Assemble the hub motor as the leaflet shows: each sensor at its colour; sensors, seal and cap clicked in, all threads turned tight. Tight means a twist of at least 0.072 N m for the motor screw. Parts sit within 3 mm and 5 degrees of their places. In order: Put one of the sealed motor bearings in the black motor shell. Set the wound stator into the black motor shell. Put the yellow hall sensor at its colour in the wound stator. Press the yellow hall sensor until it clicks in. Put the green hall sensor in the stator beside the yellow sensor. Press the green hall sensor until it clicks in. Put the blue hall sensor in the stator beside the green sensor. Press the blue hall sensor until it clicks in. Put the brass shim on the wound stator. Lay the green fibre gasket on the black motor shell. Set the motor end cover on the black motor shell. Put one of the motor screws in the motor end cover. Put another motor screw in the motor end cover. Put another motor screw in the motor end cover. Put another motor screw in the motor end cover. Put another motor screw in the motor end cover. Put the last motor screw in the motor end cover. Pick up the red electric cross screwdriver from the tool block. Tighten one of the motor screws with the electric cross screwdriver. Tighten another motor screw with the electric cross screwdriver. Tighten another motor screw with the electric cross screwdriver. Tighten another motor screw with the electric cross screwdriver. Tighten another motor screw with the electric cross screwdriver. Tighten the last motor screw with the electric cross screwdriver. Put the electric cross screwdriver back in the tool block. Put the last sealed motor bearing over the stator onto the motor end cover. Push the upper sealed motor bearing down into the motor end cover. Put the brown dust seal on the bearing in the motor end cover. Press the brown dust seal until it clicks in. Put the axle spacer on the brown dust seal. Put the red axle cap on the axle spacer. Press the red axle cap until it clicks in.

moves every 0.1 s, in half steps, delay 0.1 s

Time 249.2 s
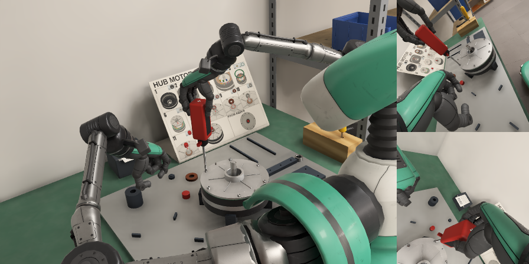C528 R489610490501600505412499548036t512521624i521571625m504572625r487573622l472583610e591587491 L460637452501600500440501420016t517475606i517431608m506456574r490460566l479461560e453614356

R500516503
R499498502500500500500t510543483i500480494r501492498
Rt514544483i499482495
Rt518545482i499484495r500491498
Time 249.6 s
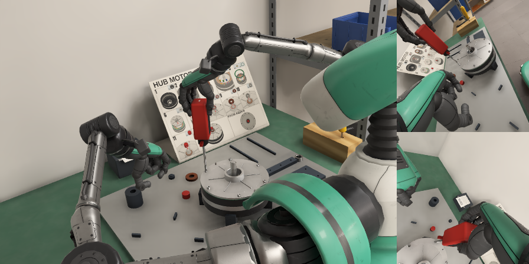C528 R489610490501600505411498546035t502519623i522566625m505573625r488575622l472583610e591587491 L460638452501600500440500420016t517475606i517431608m506456574r490460566l479461560e453614356

Rt521546482i498486496
Rt522546482
Rt523546481i499486495
R502498504500496500500t524546481i499485495
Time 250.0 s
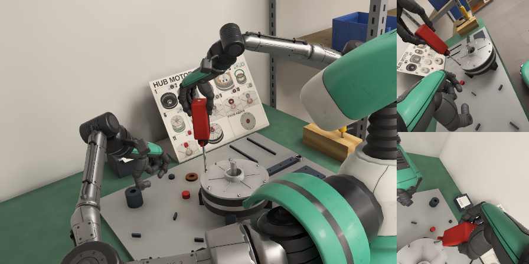C528 R489610490501600505411498545035t504519623i522567625m505573625r488575622l472583610e591587491 L460637452501600500440501420016t517475606i517431608m506456574r490460566l479461560e453614356

R503498503500482500500t525546481
R504498501501474498500
R503498500501472498500
R501498498500474500500t520546480i498481494r500492498
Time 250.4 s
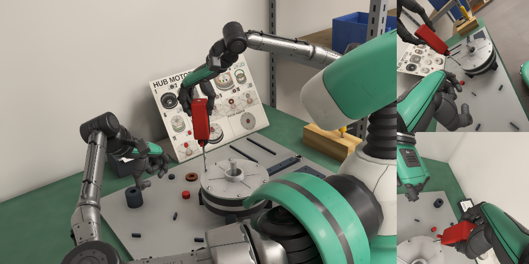C528 R490610490500600506404499528036t512520624i522570625m505573625r488573622l472583610e593590493 L460638452501600500440500420016t517475606i517431608m506456574r490460566l479461560e453614356

R501498498500474500500
R501498498500472500500t515545480i498478493r500493498
R501498498500472500500t512544481
R501498498500472500500
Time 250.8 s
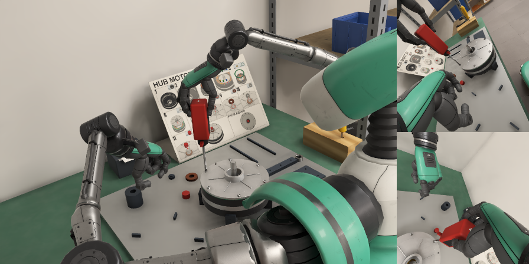C528 R490610490499600505400499502035t522522624i520573626m504572625r487569621l472582610e593593494 L460638452501600500440500420016t517475606i517431608m506456574r490460566l479461560e453614356

R504498498500470500500t506542481i500475492r501495499e502508501
R504496498500470500500
R503494500500470500500t500540482i500472491
R503492500499470502500t497540483r500497500
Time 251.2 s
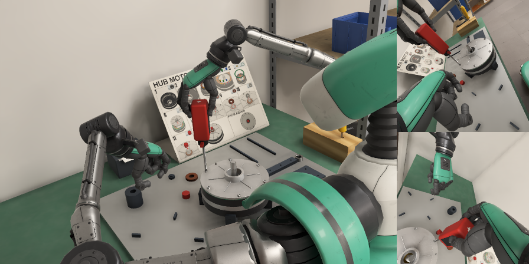C528 R490610490498600505402499479033t527524624i520574626m503570625r487566620l472583610e592595494 L460638452501600500440500420016t517475606i517431608m506456574r490460566l479461560e453614356

R504490501500470500500t495540483
R503492500500480500500
R501496498500492500500t494540483r501496499
Rt493540483
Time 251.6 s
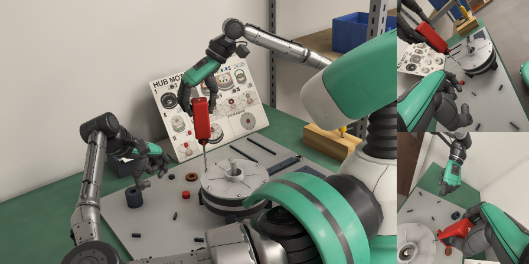C528 R491609490497600504406499467033t526523624i519574626m503570625r487566621l472583610e590596493 L460638452501600500440500420016t517475606i517431608m506456574r490460566l479461560e453614356

hold
Rt492540483
R501482496500504500500
R500466490500508500500
